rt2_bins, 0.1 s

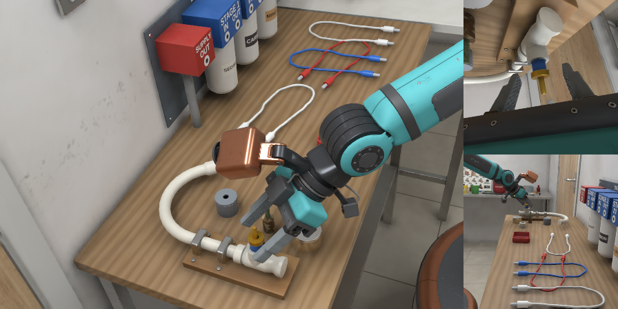R 452 480 93, 46 56 -69, -78 63 0, 66. Camera 104 885 755, 50 -55 -67, -80 -59 -11

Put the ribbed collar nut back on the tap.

0 125 124 135 128 128 128 103
